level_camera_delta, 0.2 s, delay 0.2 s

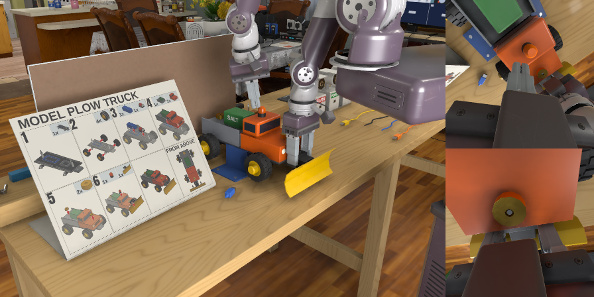R 193 449 960, 1 100 -1, 72 0 69, 48. L 81 320 1027, 18 97 17, 98 -18 -3, 0. Base. Camera 1329, -1 40 91, 100 2 0

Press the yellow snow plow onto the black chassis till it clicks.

R499496501500500499522 L499497499500500500543 B500500500
